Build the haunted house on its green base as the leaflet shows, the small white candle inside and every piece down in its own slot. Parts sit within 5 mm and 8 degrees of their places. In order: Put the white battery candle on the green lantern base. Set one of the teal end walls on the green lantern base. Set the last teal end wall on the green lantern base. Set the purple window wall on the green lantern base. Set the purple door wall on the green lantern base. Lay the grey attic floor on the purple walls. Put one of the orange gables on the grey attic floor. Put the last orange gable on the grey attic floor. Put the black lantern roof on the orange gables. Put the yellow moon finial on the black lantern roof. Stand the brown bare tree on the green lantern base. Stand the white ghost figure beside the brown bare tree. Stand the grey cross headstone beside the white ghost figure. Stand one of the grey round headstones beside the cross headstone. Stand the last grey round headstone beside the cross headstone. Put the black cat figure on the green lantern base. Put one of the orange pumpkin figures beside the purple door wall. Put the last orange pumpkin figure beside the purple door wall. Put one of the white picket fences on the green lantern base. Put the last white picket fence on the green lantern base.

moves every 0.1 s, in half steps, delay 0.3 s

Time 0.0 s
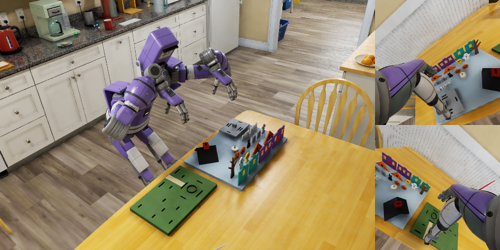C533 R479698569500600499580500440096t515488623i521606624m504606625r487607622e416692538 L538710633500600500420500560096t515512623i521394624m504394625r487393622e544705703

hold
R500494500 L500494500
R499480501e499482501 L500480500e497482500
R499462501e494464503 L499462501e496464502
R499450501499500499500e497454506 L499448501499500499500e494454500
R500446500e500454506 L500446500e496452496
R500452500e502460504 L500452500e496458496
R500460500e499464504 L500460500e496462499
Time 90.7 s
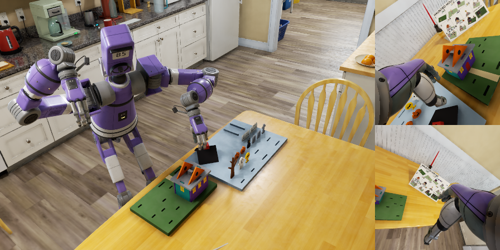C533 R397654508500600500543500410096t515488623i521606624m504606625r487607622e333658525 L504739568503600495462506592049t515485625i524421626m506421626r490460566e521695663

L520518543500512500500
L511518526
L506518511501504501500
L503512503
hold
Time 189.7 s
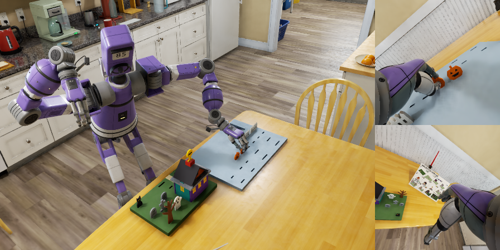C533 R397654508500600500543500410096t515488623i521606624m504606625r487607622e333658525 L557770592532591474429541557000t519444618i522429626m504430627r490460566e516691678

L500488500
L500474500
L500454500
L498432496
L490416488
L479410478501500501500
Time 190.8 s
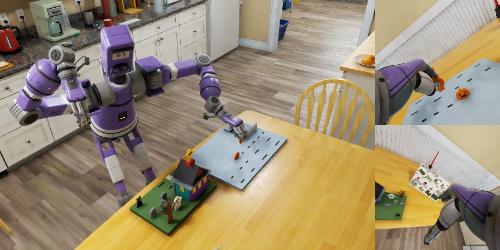C533 R397654508500600500543500410096t515488623i521606624m504606625r487607622e333658525 L554749589531592475428540557000t518444618i521429626m504430628r490460566e513688685

L403524455519504520500e529492418
L401534463519502523500e525496417
L402532467518504522500
L400532473513508515500
L396532478507508507500
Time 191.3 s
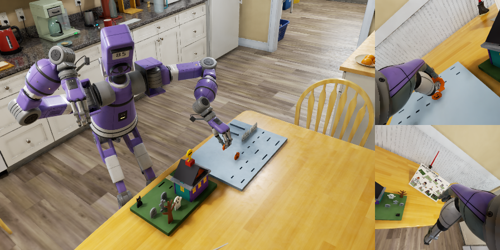C533 R397654508500600500543500410096t515488623i521606624m504606625r487607622e333658525 L530749574513598489425517564000t518444617i521429626m504430628r490460566e521686668

L393534480494508495500
L390532481484506485500e498540408
L396528480481504482500e486550394
L398522475481504482500e474558384
L412512468484502485500e466554390
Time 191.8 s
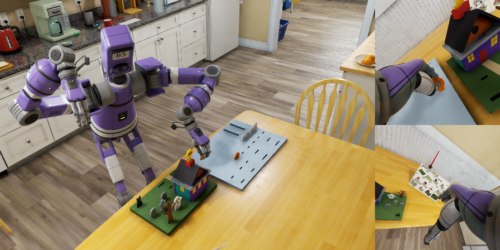C533 R397654508500600500543500410096t515488623i521606624m504606625r487607622e333658525 L502758568504600496428506569000t518444617i521429626m504430628r490460566e524690646

L436498460487502488500e464538410
L467490453488502489500e472516436
L492490452491502492500
L508504461493502493500
L510522477494502495500
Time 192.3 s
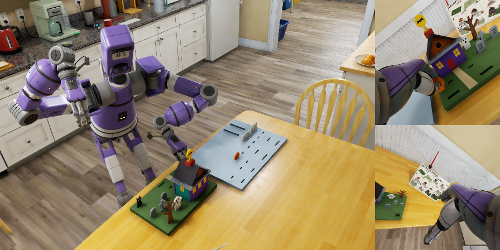C533 R397654507500600500543500410096t515488623i521606624m504606625r487607622e333658525 L478761559519596480432527568000t518444617i521429626m504430628r490460566e517703619

L508526491
L503522497
L500514500
hold
hold
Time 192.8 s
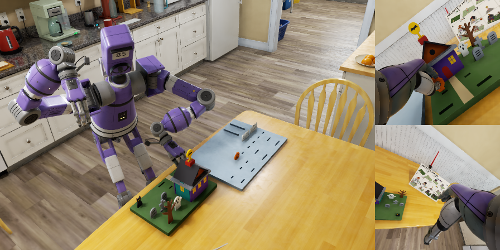C533 R398654508500600500543500410096t515488623i521606624m504606625r487607622e333658525 L479764551524594474435535567000t518444617i521429626m504430628r490460566e515705613

hold
L501498499503496503500
L500496497507490507500
L498498496509490505500
L497504497e497496489
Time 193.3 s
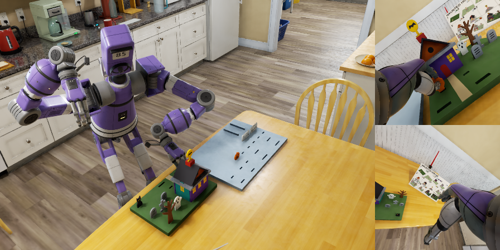C533 R397654508500600500543500410096t515488623i521606624m504606625r487607622e333658525 L479765551524594475435535567000t518444617i521429626m504430628r490460566e514706614

L500510500
L501512501
L500514500
L500514500
L500514500
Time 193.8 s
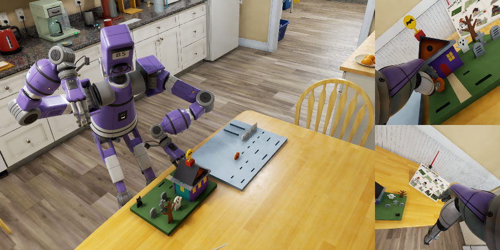C533 R397654508500600500543500410096t515488623i521606624m504606625r487607622e333658525 L479766550522595480430530565000t517444617i521429626m504430628r490460566e513706612

L500508500
hold
hold
hold
L500500500502500504500
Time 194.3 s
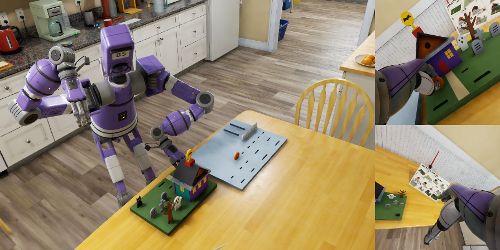C533 R398654507500600500543500410096t515488623i521606624m504606625r487607622e333658525 L479769550522595480430530565000t517443617i521428626m504430628r490460566e513708612

L500498500506502511500
L500496500508502515500
L499498501
L499502501
hold
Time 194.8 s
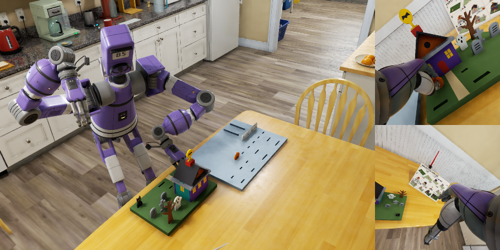C533 R397654507500600500543500410096t515488623i521606624m504606625r487607622e333658525 L478769550517597482429525566000t517443617i521428626m504430628r490460566e514707613

hold
hold
Lt497508504i500495500m500496500
Lt496512505
Lt496514505i500495500
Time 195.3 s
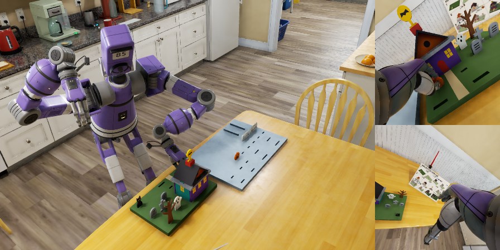C533 R398654507500600500543500410096t515488623i521606624m504606625r487607622e333658525 L478769550515597483429522567000t517444617i521428626m504430628r490460566e515706614

Lt499505502i500496500m500497499
Lt501498499m500497499
Lt502495498i500498499m500497499
Lt501496498m500497499
hold
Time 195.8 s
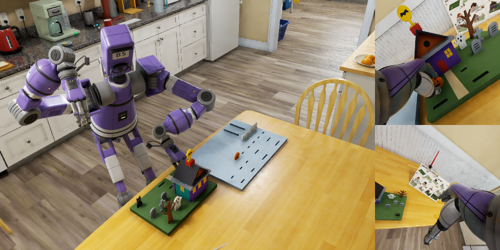C533 R397654508500600500543500410096t515488623i521606624m504606625r487607622e333658525 L478769550515598483429522567018t513456623i521422626m504425627r490460566e515706614

hold
Lm500499499
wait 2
L500490500
L500476500
L500464500e506476497
L501460501
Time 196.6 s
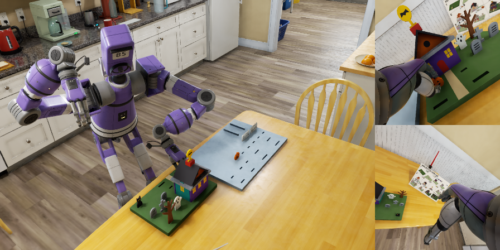C533 R397654508500600500543500410096t515488623i521606624m504606625r487607622e333658525 L478769550515597483429522567016t514451620i521421625m504421625r490460566e515706614

L506470514
L515486530
L529502551m500500501
L541514565501500501500e526490575
L555522570506498505500e528482596
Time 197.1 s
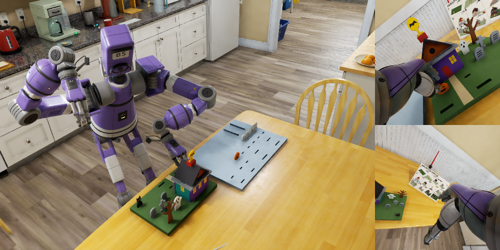C533 R397654507500600500543500410096t515488623i521606624m504606625r487607622e333658525 L479761552515597483429522567015t514451620i521421625m504421625r490460566e516702615

L571520565509498508500m500500499e523474611
L587512547510496509500e516466610
L598504530510494507500e508468597
L604492514501494499500e499474578
L604484508491494489500e496480567
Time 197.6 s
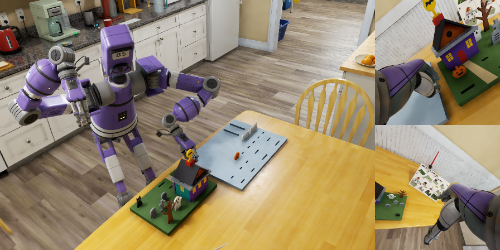C533 R397654508500600500543500410096t515488623i521606624m504606625r487607622e333658525 L491764568512598487428518567015t514451620i521421625m504421626r490460566e523698637

L602480510488496484500
L604478514487496482500
L601476520487498482500
L595482527487498485500
L586490530488498486500
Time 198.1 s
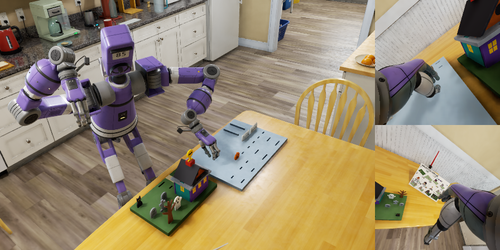C533 R397654507500600500543500410096t515488623i521606624m504606625r487607622e333658525 L518762573516598486425521563016t514451620i521421625m504421625r490460566e523692659

L578500528490498488500
L555520520493498490500
L535536513495500493500
L516548506496500496500
L504548501
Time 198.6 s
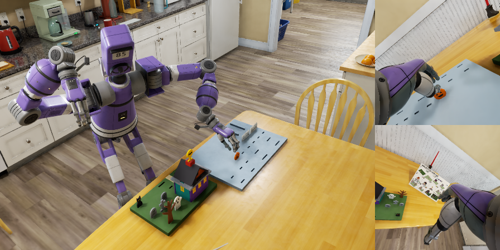C533 R397654508500600500543500410096t515488623i521606624m504606625r487607622e333658525 L544758579529593476428537559016t514451620i521420625m504421625r490460566e519690673

L500536500e508506477
L500524500e505502486
L500512500
hold
hold
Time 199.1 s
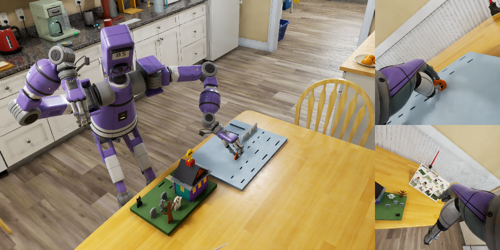C533 R398654508500600500543500410096t515488623i521606624m504606625r487607622e333658525 L548769581532591474429541557016t514451620i521420625m504421625r490460566e520693670

hold
Lt502492497i501503501m499503501
hold
Lt502494497m500503501
Li500504500m500503501
Li500504500m500503501
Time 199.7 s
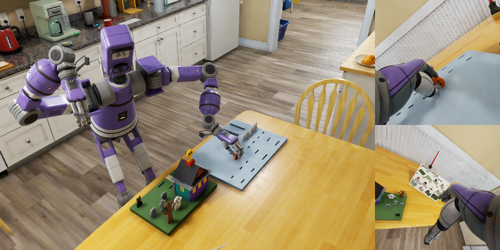C533 R397654508500600500543500410096t515488623i521606624m504606625r487607622e333658525 L548770581532591474429542557010t515447619i522422626m503422626r490460566e520694669

Li500504500m500504501
Li500504500m500504500
Lm500505499
Lt501498499i499503500m500506499
Lt502497499i499503500m501506499
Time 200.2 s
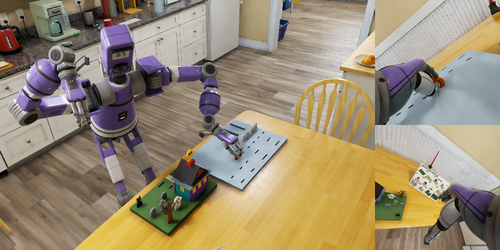C533 R397654508500600500543500410096t515488623i521606624m504606625r487607622e333658525 L548770581532591474429542557002t517444617i522427626m503427627r490460566e520694669

Lt502496498i499503500m501506498
Lt502495498i499503500
Lt502494497
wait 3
L500498500
L500488500
L499476499
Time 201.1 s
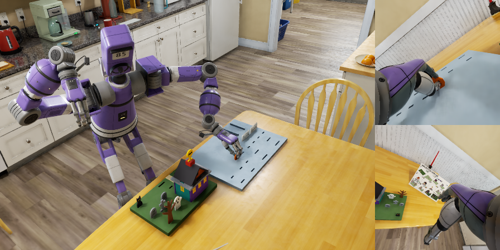C533 R397654508500600500543500410096t515488623i521606624m504606625r487607622e333658525 L548770581532591474429542557000t517444618i521428627m504430627r490460566e520694669

L493464496
L480458492
L457466485501500501500t500499499m500503499
L432480476
L412494468501502501500t499499498
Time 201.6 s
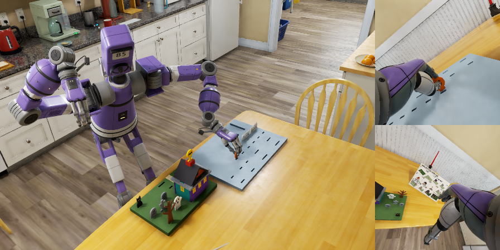C533 R397654508500600500543500410096t515488623i521606624m504606625r487607622e333658525 L548766581532591474429542557000t519444618i521428627m504432626r490460566e519692671

L401504466501504501500t499497498e516512441
L395508466501504501500t499495498m501503499e515518427
L394508468501504501500t499494498m501504499e512522419
L393508472501504501500
L391506473501504501500
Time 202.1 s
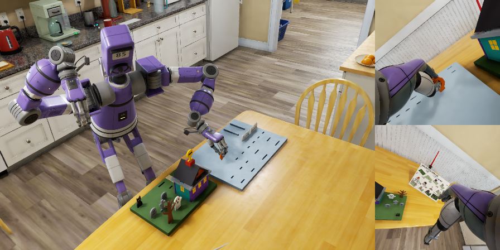C533 R397654508500600500543500410096t515488623i521606624m504606625r487607622e333658525 L526761573531591474430540559000t518446617i520429627m504433626r490460566e521694664

L390506478503504503500t499498499e492542406
L392502482503504503500t499497498e484540402
L393496480501504501500e474542398
L394492473501504501500t499496497e464544394
L402486459503504503500t499495497e456538394
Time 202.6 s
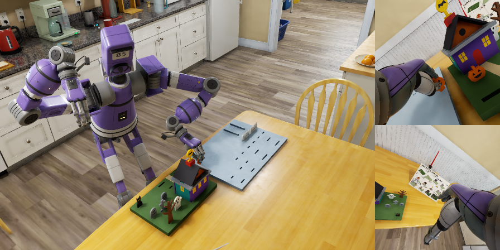C533 R398654508500600500543500410096t515488623i521606624m504606625r487607622e333658525 L497763566528592474431538562000t518445618i520428627m505433626r490460566e522702641

L414484443503504503500t499494497e449526399
L434484424501504501500e452512410
L452486410501504501500e456502424
L469494409501504501500e464496442
L481504417e470496456
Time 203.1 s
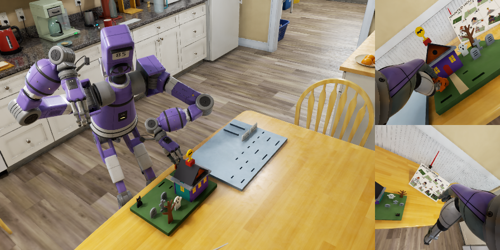C533 R397654508500600500543500410096t515488623i521606624m504606625r487607622e333658525 L471760555526593475433536565000t518445618i520428627m505433626r490460566e512712613

L490518440
L497528459499502501500
L501528482
L500522494
L500512500
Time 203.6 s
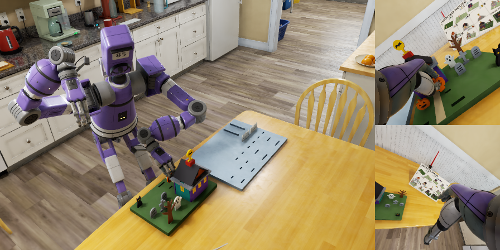C533 R397654507500600500543500410096t515488623i521606624m504606625r487607622e333658525 L465761536525594476434535566000t518445618i520428627m505433626r490460566e502713598

hold
hold
hold
L503500500503510500500
L504498501504518501500
L506496503504520501500
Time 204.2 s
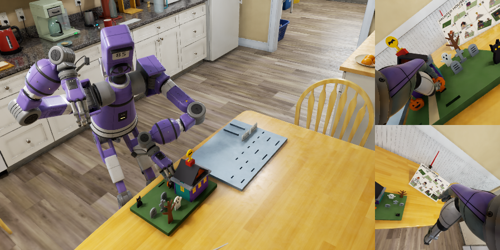C533 R397654508500600500543500410096t515488623i521606624m504606625r487607622e333658525 L465765533524594475434535567000t518445618i520428627m505433626r490460566e501715598

L506496503503516500500e520478513
L504498501501510501500
hold
hold
hold
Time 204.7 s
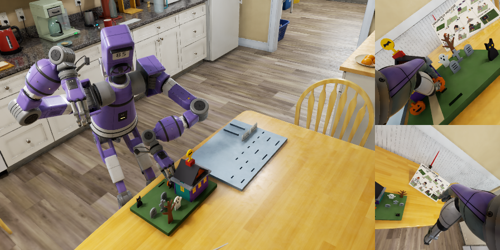C533 R398654508500600500543500410096t515488623i521606624m504606625r487607622e333658525 L466765533521594475443533576000t518445618i520428627m505433626r490460566e506711602

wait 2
L500504500
L500506500
L500510500
L500510500
L499512501
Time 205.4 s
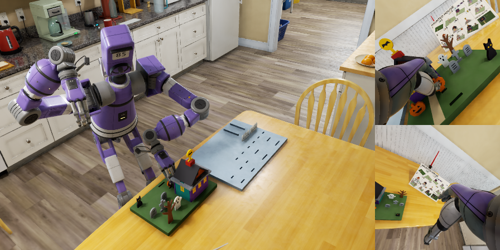C533 R397654508500600500543500410096t515488623i521606624m504606625r487607622e333658525 L466765533520595474444532577000t518445618i520428627m505433626r490460566e506711602

L499512501
L500512500
L500512500
L500508500
hold
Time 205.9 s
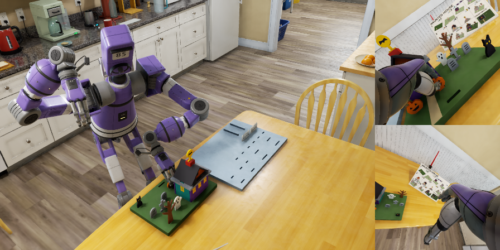C533 R397654508500600500543500410096t515488623i521606624m504606625r487607622e333658525 L466768534520595474444532577000t518445618i520428627m505433626r490460566e506712603

hold
Lt497508504i500495500m500496500
Lt496512505m500497499
Lt496514505i499495500m501497499
Lt498505502i500496500m500496500
L500500500t500497499m500495500
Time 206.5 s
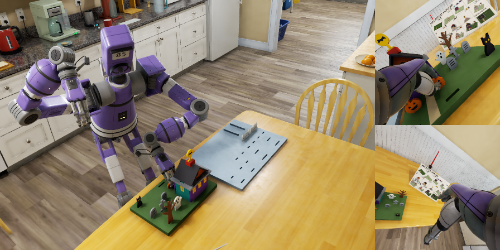C533 R397654508500600500543500410096t515488623i521606624m504606625r487607622e333658525 L466769534520595474444533577001t518445618i520427627m505432626r490460566e506713603

Lt501494498i501497499m499495500
Li501497499m499496500
Lm499496500
Li500501500
Lt500499500i500502500
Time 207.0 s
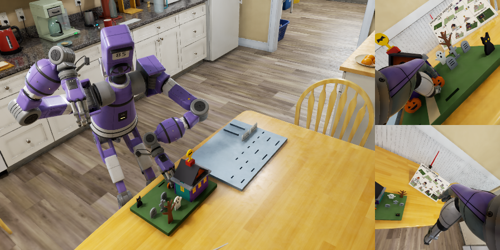C533 R397654508500600500543500410096t515488623i521606624m504606625r487607622e333658525 L466769534520595474444532577015t515452621i521420627m505424625r490460566e505713603

hold
hold
L500488500i500500499
L500474500
L500456500i500500499e505476494
L497446506504498501500e508466491
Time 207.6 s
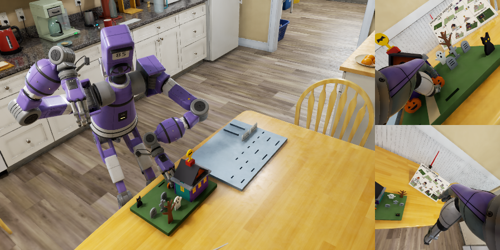C533 R397654508500600500543500410096t515488623i521606624m504606625r487607622e333658525 L466769534520595474444532577015t515451621i521420626m504421625r490460566e505713603

L494440524510496504500
L491448549516496506500m500499500
L502460572520496510500
L522472585525494512500e536476547
L549482586530492514500e547470570
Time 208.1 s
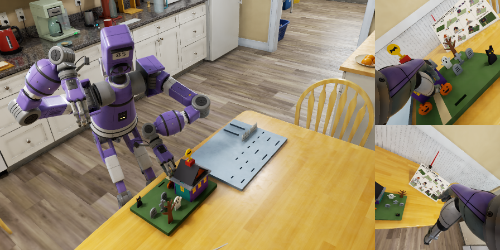C533 R397654507500600500543500410096t515488623i521606624m504606625r487607622e333658525 L465756537518596479442528577015t515451621i521421625m504421625r490460566e507707602

L573490575533492514500e549466589
L588494564533490514500e544468597
L596496558533488514500e534464593
L598498552532484510500e526468584
L597500548530484503500e516478566
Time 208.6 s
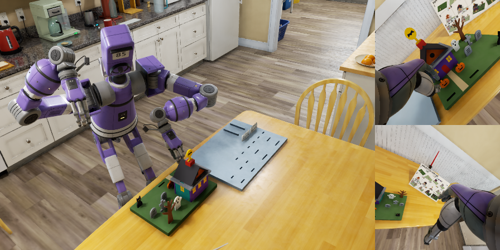C533 R397654508500600500543500410096t515488623i521606624m504606625r487607622e333658525 L475751559507600504436501577015t515451621i521421625m504420625r490460566e517701617

L598500550519484488500e510484560
L596500550506488476500e507488563
L593502553496494469500e503492576
L593502556492498468500e500494592
L593502558490502469500e491494598
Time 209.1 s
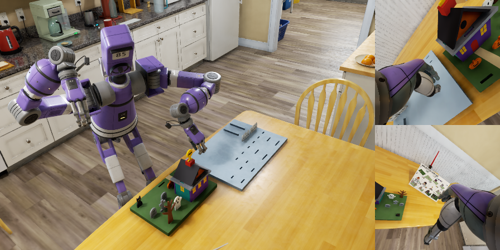C533 R397654507500600500543500410096t515488623i521606624m504606625r487607622e333658525 L499750572502596527427483566015t515451621i521421625m504420625r490460566e523694638

L589504557490504475500e484492600
L589504557492502482500e479486597
L592504563495500490500
L589504566498500496500
L586502566
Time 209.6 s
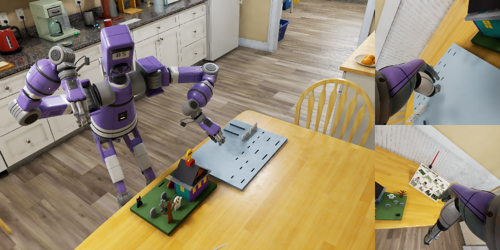C533 R397654508500600500543500410096t515488623i521606624m504606625r487607622e333658525 L527751589528594520425509566015t515451621i521421625m504420625r490460566e522691662

L586502569
L582504570
L582506573
L581506574
L578506575
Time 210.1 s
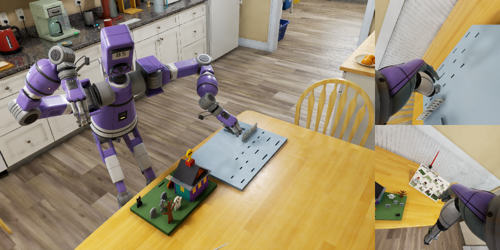C533 R397654508500600500543500410096t515488623i521606624m504606625r487607622e333658525 L550752606531593519425511565015t515451621i521421625m504420625r490460566e513687684

L575508577e477498531
L568508571
L559510563
L547514552
L536514538
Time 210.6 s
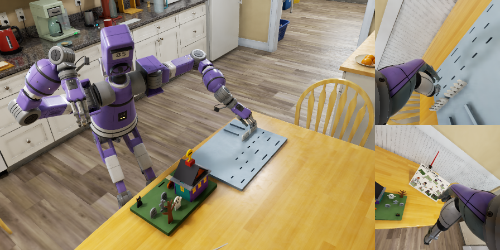C533 R397654508500600500543500410096t515488623i521606624m504606625r487607622e333658525 L571754627531593519425511565015t515451621i521421625m504420625r490460566e506684695

L521516525
L509516511
L503512503
hold
hold
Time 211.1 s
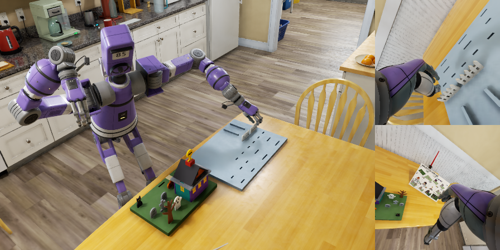C533 R397654508500600500543500410096t515488623i521606624m504606625r487607622e333658525 L581757637531593519425512565015t515451621i521421625m504420625r490460566e505683697

hold
L500510500t500521504i503505501m502505500
L499522499i503510501m502511500
L499528499i502511500m502512500
L500528500t500504500i500500499m501499500
L500524500t501495498i499499499m500498499r500500499
